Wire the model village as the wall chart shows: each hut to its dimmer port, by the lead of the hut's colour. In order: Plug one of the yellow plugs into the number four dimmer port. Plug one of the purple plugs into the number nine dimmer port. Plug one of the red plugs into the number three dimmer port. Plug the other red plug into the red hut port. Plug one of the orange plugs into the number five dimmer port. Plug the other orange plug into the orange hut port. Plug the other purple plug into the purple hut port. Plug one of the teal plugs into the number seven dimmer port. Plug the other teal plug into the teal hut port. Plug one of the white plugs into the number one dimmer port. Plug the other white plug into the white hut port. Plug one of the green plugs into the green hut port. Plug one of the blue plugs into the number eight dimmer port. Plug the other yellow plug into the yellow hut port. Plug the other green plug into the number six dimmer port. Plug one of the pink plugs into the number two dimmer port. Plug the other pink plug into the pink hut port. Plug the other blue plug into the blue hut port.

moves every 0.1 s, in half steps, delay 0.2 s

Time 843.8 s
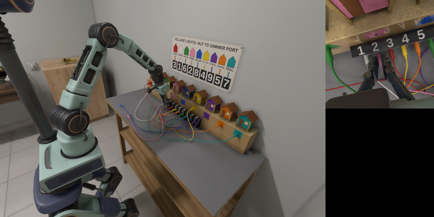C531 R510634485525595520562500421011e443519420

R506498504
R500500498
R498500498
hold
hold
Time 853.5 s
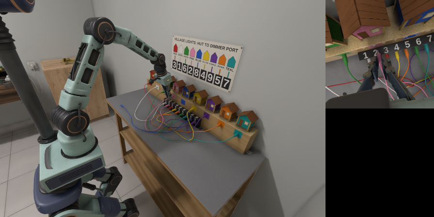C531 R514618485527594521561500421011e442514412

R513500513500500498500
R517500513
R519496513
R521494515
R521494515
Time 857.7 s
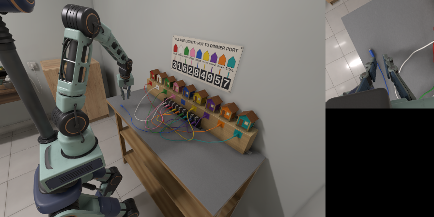C531 R436625490484594530588500547021e433506401

R469518513502488500500
R486508505502496500500
hold
hold
R508516490500496500500
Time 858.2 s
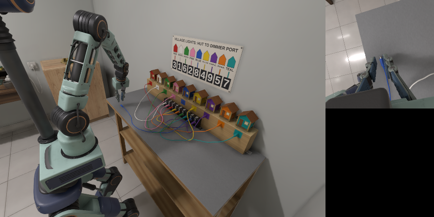C531 R426631495479594527579500562021e436510409

R515532483500492500500
R515540483500490502500
R509538488500492500500
R504532494
R500522498
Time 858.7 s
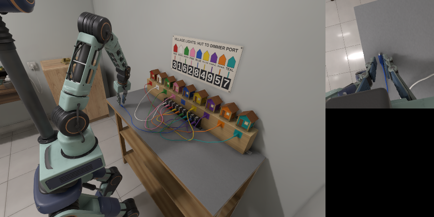C531 R428638492477594526575500566021e441513411

R500512500
hold
hold
R500504500500500500490
R500504500500500500490
R500504500500500500490
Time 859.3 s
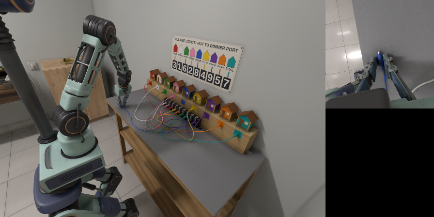C531 R429641491477594526574500567021e442514412

R502504502500500500485
hold
hold
hold
hold
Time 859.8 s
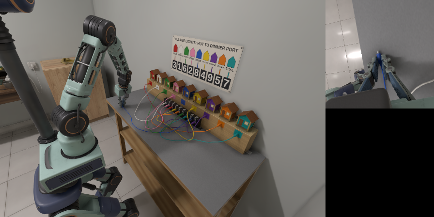C531 R428641491477594525574500567011e442514412

R506480498500506500500
R514460493500512500500
R535452480500522500500
R556458469500530500500
R568462463500534500500
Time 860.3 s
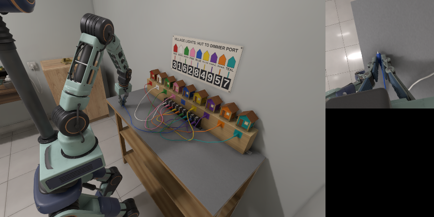C531 R430637491479594527577500564011e440512409

R568464461498536500500
R568466463498536500500
R568466463500534500500
R568466465500534500500
R568466465498536500500
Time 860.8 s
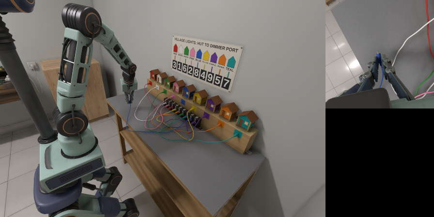C531 R447627481488594532593500536011e434505396

R568470465498536500500
R572474465500536500500
R574480467500534500500
R577484470498534498500
R577490474498534498500
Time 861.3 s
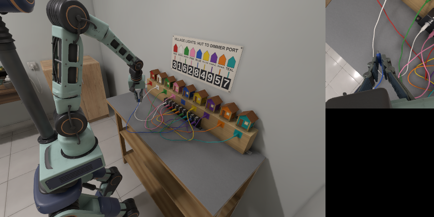C531 R466618471498594535600500503011e429502388

R579494476500536498500
R579498476500536498500
R579498478500534498500
R579498478500534500500
R581498476500536500500
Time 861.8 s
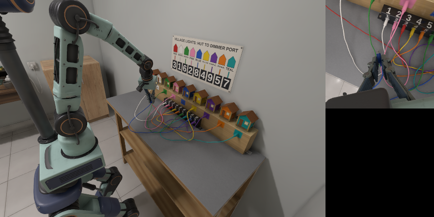C531 R489615463511594532595500467011e432503387

R579498476498536498500
R579498482500536498500
R578502492500534498500
R578506504500534498500
R567510521500530498500
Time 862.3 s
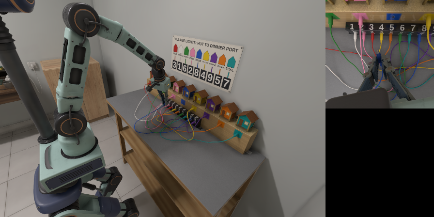C531 R509615458520594528580501441011e438505390

R555512531500526498500
R543512532500518498500
R533510528500508498500
R519506515500502498500
hold
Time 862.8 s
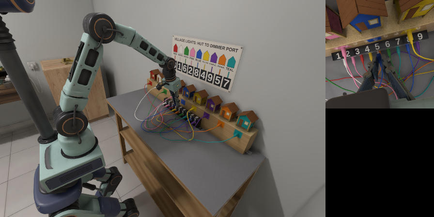C531 R526617463526594521563501422011e447511401

hold
hold
R502498506
R504496510500502500500
R508498510
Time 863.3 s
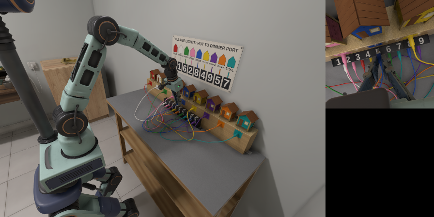C531 R529618465527594521562500421011e449513403

R510500508
R516500511
R517498513502500498500
R517498515
R521494517
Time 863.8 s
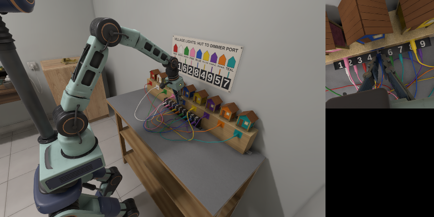C531 R531617467527594521561500421011e450514405

R519494515
hold
R504498504
R496500498
hold
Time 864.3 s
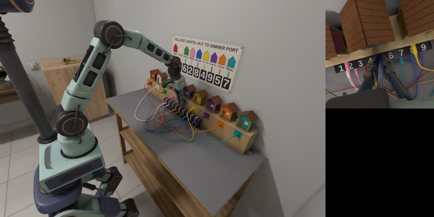C531 R533617469526594520561500421011e452516406

R496498498
hold
hold
R496498498498500502510
hold
R496498498500500500500
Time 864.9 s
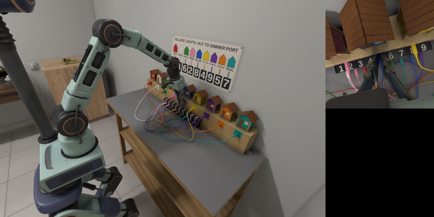C531 R533618469528594522561500421011e451515405

hold
R496492496
R486476489
R469468477
R450476460
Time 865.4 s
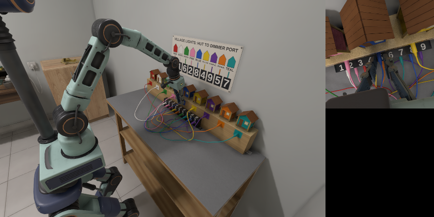C531 R532617468528594521561500421021e451514405

R436486449
R430490445
R429492443
R430492445
R438494451
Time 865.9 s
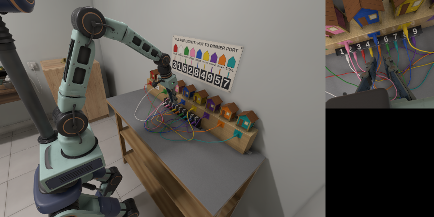C531 R518611457528593522561500421021e438506394

R454494464
R473496479
R488498491
hold
hold
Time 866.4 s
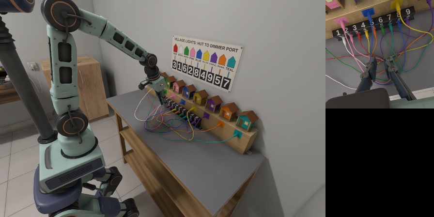C531 R503610446528593521561500421021e425501383

hold
hold
hold
hold
hold
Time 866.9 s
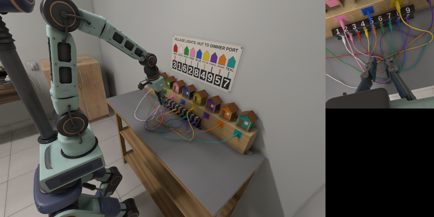C531 R503610446528594521561500421021e425501384

hold
hold
hold
hold
hold
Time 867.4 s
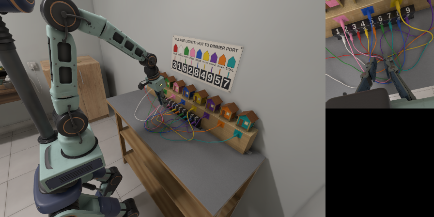C531 R503610446528594521561500421021e425501384

done
